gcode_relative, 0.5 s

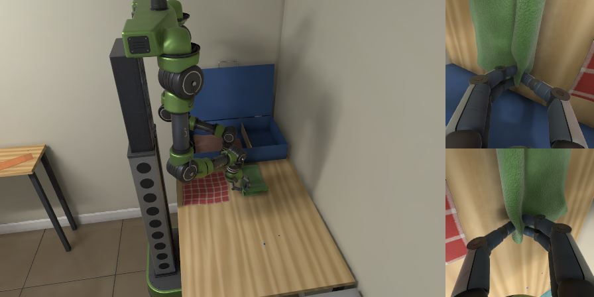R 359 -51 818, 47 0 -88, 88 0 47, 8, tips 0 -14 144, 12 11 144, -12 11 144. L 360 132 818, 47 0 -88, -88 0 -47, 2, tips 0 8 142, 12 -11 146, -12 -12 146. Base. Camera 64 -1236 1963, 12 80 -59, 99 -16 -1

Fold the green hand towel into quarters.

T1 G91 G1 X0.0 Y0.0 Z0.0 A0.0 B0.0 C0.0 S24.4
T1 M100 (thumb) 0.0 -26.6 10.7
T1 M100 (index) 0.0 22.4 7.2
T1 M100 (middle) 0.0 23.4 7.2
T2 G91 G1 X0.0 Y0.0 Z0.0 A0.0 B0.0 C0.0 S23.4
T2 M100 (thumb) 0.0 28.4 12.9
T2 M100 (index) 0.0 -23.6 8.2
T2 M100 (middle) 0.0 -23.8 8.2
